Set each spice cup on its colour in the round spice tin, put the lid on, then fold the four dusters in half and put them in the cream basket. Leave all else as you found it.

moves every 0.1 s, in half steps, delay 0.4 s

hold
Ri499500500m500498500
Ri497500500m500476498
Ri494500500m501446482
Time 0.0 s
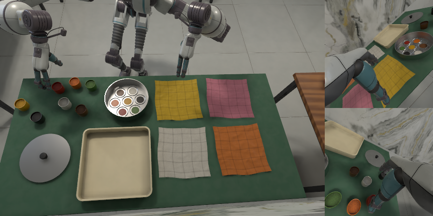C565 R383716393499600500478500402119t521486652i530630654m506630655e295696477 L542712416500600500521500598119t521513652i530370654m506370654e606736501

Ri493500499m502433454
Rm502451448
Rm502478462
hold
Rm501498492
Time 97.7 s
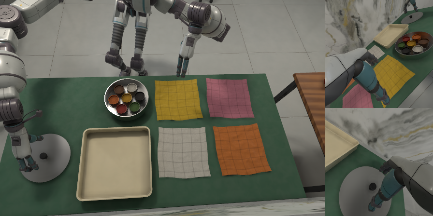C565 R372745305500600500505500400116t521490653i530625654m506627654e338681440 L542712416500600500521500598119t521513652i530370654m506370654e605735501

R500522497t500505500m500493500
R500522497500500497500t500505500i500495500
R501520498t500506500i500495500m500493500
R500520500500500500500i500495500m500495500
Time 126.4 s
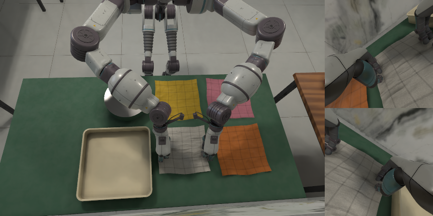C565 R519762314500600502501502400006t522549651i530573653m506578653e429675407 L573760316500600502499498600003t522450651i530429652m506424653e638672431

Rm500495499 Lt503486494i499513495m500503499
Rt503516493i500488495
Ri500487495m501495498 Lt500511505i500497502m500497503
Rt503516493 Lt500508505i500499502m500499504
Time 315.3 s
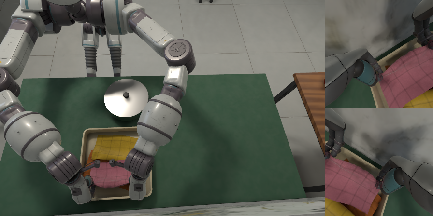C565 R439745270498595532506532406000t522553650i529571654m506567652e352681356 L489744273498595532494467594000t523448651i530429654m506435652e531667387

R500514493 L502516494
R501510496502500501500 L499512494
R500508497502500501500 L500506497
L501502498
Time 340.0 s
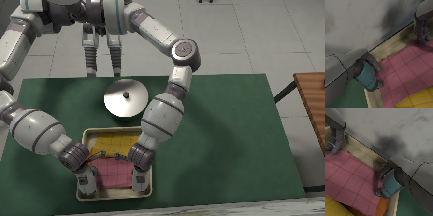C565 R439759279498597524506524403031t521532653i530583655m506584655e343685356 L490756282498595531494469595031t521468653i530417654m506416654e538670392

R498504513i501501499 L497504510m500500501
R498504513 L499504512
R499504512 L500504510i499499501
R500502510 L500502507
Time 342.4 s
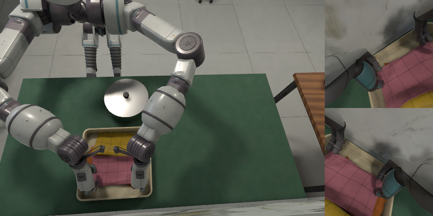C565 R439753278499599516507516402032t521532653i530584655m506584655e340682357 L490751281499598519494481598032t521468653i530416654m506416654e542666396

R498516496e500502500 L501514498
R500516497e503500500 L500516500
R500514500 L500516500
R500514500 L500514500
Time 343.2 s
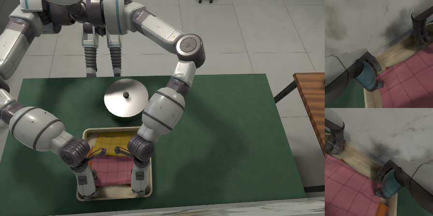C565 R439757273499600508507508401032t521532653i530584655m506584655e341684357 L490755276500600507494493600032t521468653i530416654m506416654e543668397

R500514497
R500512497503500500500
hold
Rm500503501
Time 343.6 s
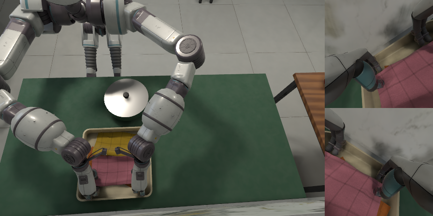C565 R440759273499600507507507400031t521532653i530584655m506583654e341685357 L490758276500600507494493600032t521468653i530416654m506416654e543669396

Lm500499501
R498510496503500500500 L500508497502500501500
R498508496500500500500t500501500i500499500m500501500 L500506497500500500500t500499500m500501500
R498508499500500500500t500502500i500498500m500499500 L500506500498500499500
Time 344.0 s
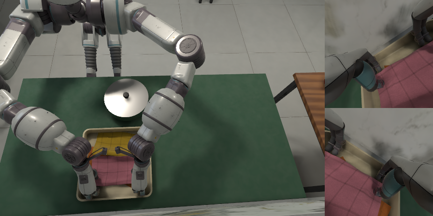C565 R440760273499600505507505400031t521532653i530584655m506583654e340685356 L490758277500600506494494600031t521468653i530416654m506417654e543670396

R500506500500500500500t500503500i500497500m500498500 L500506503497500500500t501493499i500503500m500503499
R499506502500500500500t500503499i500498499 Lt501485496i500509498m500505498
Rt501509498i500494499m500497499 L500504503500500500500t502482495i499511497m500506498
R500504503t501516496i500490497m500495498 L500504503t502479493i499514496m500508498
R500504503t502523493i500486496m500492497 L500502503t502482494i500511497m500507498
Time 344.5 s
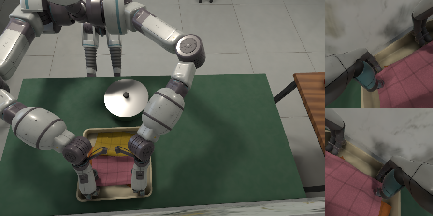C565 R439760273499600503507503400030t521533653i530583655m506583655e340685357 L490758276500600504493496600030t521467653i530416654m506417654e544669397

R499502504t502523492i500485495m500492497 L499500504i500509498m500506499
R499500504m500493498 Lt501489496i500509497m500504499
R499500504t501513495i499489496 L500500503t501488496i500511497m500504500
Rt501513495i499489496m500494498 L500500503t501487495i500512496m500504499
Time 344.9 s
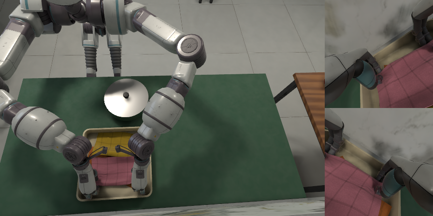C565 R439760273499600503507503400017t522541652i530577654m506579654e339685357 L490759277500600503493497600004t523449648i529427651m506423652e544670398

R500502503t501514495i499488496m501493498 L500500503t501487495i500513496m500504499
Ri500487496 L500500503t500487496i499513496e505506504
R499500502 Lt500489496i499512496m500502500
Rt501514495m500494498 Lt500491497i499511497
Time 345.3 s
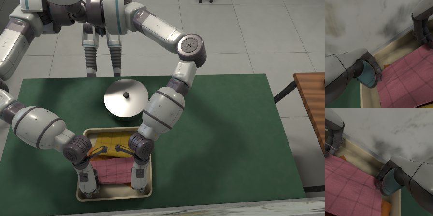C565 R439760274499600503507503400000t523552649i530571652m506575652e339685357 L490759278500600503493497600000t524446648i530428652m506430651e545669398

R500502500t500512496i499489496m500494499 L500502500t499494498i500509497m500500501
Rt500510497i499490497m500495499 Lt499497499i500507498m500499501
Rt500508498i500491497 Lt499499501i500505499m500499502
Rt500506498i500492497m500496499 Lt499502501i500504499m500498501
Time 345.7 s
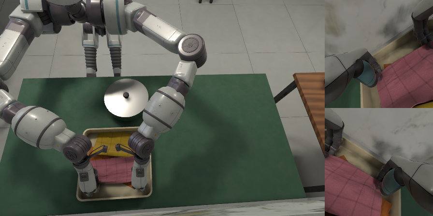C565 R439760275499600503507503400000t524552649i530571653m506573652e338685357 L490759278500600503493497600000t524446649i530428653m506432651e545670399

Rt499504499i500494498m500497499 Lt499503501i500502499m500498501
Rt499502500i500495499m500497500 Lt499503501i500502500m500499501
Rt499500500i500496499m500498499 Lt499504501i500501500
Rt499499501i500497500m500498500 Li500500501m500500501
Rt498498501i500498500 Lt499504501i500499500m500499500
Ri500499500m500499500
Rt499499501
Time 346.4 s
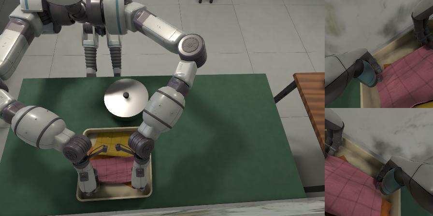C565 R439760275499600503507503400000t523551651i530571654m506572654e338685357 L490759278500600503493497600000t522450651i530429654m506430654e545670399

Lt499503501
Rt499502500m500498500 Lt500501500m500501500
Rt500505499i500496499 Lt500495499i500504499m500503499
Rt500504499m500497499 Lt501489497i499508498m500504499
Rt499503499i500497499 Lt501487496i499509497m501504498
Rt500507498i499495499m500496499 Lt502483494i499511496m501505498
Rt501516494i499489496m500493497 Lt502478491i500515494m501506497
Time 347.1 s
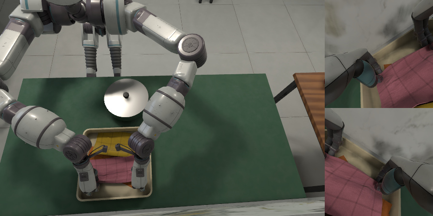C565 R439760275500600503507503400004t522547653i530570654m506572654e338685357 L490759278500600503493497600003t522452652i530429654m506429654e545670399

Rt502525490i499483493m501490496 Li500516494
Rt502526489i499483492 Lt502478491m500505498
Rm501491496 Lt502478490
Li499517493m500505498
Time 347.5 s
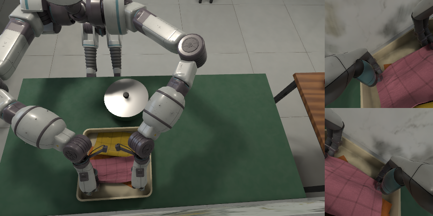C565 R439760275499600503507503400001t523548653i530569654m506571654e338685357 L490759278500600503493497600000t522449651i529430653m506434652e545670399

Lt502477490m500505498
Ri501482493
Lm500505498
hold
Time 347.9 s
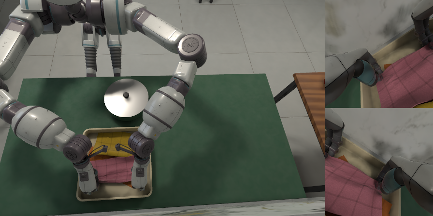C565 R439760275500600503507503400000t522551652i528569654m506566652e338685357 L490759278500600503493497600000t522448651i530431654m506435652e545670399

hold
R500502500m500495498 L500500500
R500498500 L500498500
R501496498 L500494497
R501492498i499481492 L498492499
R500490500503500500500t502525489 L498490499503500500500
R500488500 L498490499
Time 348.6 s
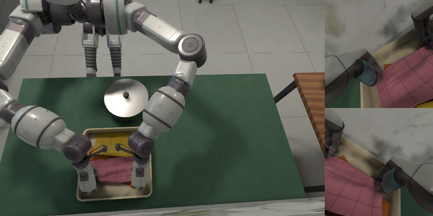C565 R439760275499600503507503400000t523551652i530569654m506564652e338685357 L490758279500600503493497600000t522448651i529431654m506435652e545670399

R500490500e502486501 L498488499
R500490500502500501500e506490499 L499490502502500501500
R502486501504500501500e502494501 L499486502504500501500
R502486501e502490501 L499486502
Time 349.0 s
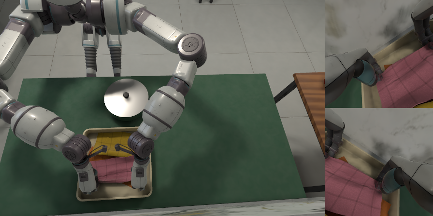C565 R439758275500600505507505400000t522551652i528569654m506564652e338685357 L490757278500600504493496600000t522448651i529431654m506436652e545669398

R502482501504500501500e504490501 L497482500504500501500
R500482503506500499500e502490501 L499482502506500499500
R500482503506500499500e503494500 L500482503506500499500
R499480502506500499500e503492500 L500484503506500502500
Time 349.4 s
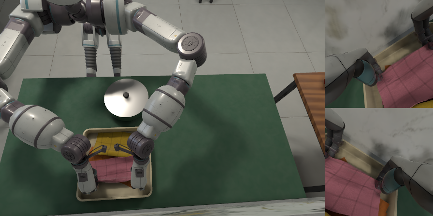C565 R439756275499600506507506400000t522551652i528569654m506564652e339683357 L490754279500600506493494600000t522448651i529431654m506436652e545668398

R500482503506500502500 L500484503506500502500
R500482503506500502500 L500482500506500499500
R500486503 L499484502
R499490502503500500500 L499488502503500500500
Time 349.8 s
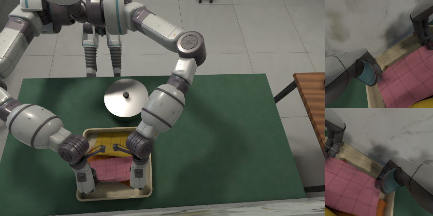C565 R439752276500599510507510401000t522551652i528569654m506564652e340681357 L489750279500600510493490599000t522448651i529431654m506436652e544666398

hold
hold
hold
hold
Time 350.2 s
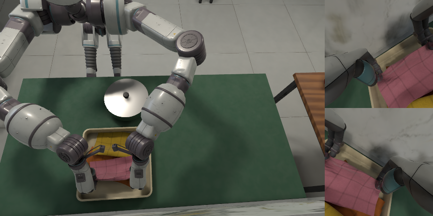C565 R439749276499599513506513401000t522551652i528569654m506564652e341679357 L489747280500599513493487599000t522448651i529431654m506436652e543665398

hold
R500502497 L501504498
R500506493503500500500 L500510497
R501512488 L501516496497500500500
R501514488504500501500 L501520496496500499500
R501514488504500501500 L501520498496500499500
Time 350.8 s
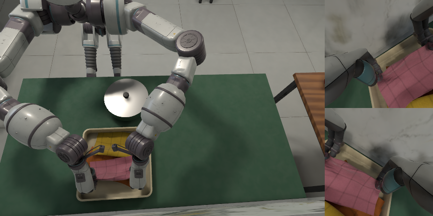C565 R439748276499599514506514401000t522551652i528569654m506564652e341679357 L489747280500599514493486599000t522448651i529431654m506436652e543664398

R503512490503500500500 L500518497496500499500
R501512488503500500500 L500518497497500500500
R501512488503500500500 L501520496497500500500
R501514488503500500500 L501520496496500499500
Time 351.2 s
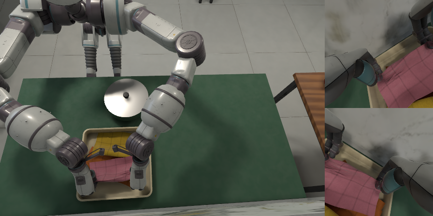C565 R439750274499599516506516402000t522551652i528569654m506564652e343681357 L489750279500599512493488599000t522448651i529431654m506436652e543666397

R500514490503500500500 L500518497496500499500
R500508493503500500500 L501512498497500500500t502484494i500513496m500502499
R501504496502500501500 L501506498497500500500t500497499i500505499m500497501
Lt499507501i500498500m500492502
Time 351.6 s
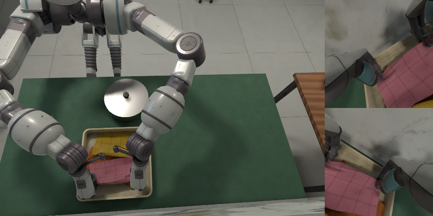C565 R440753272499598519506519402000t522551652i528569654m506564652e346683356 L489754278500600510493490599000t522448651i529431654m506436652e543667397

Lt499507501i500498500m500493502
L500498503t499510502i500494501m500492502
Lt500505501i500497501m500497501
Lt500505500i500495500m500495500
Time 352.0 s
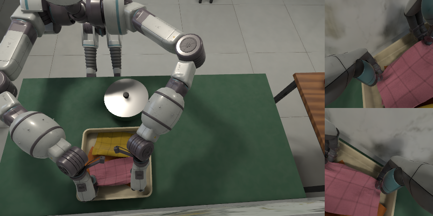C565 R440755270499598521506521402000t522551652i528569654m506564652e348685356 L490756277500600507493493600000t522449652i530431654m506435652e543668397

L500498500497500500500t500501500i500499500m500499500
Lt500503500i500496500m500497500
L502498501t500501500i500499500m500499500
L502498501t500505500i500496500m500496500
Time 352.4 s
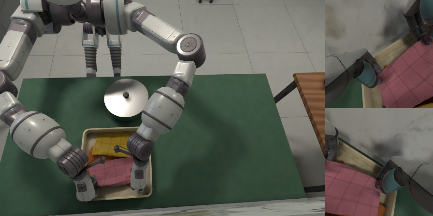C565 R440755270498598521506521402000t522551652i528569654m506564652e348685356 L490756278500600507493493600011t521458653i530426655m506426655e543668397

Lt500501500i500499500m500499500
L500496503t500504500i500496500m500496500
L500492503t500501500i500499500m500499500
L499484504497500500500t500504500i500496500m500496500
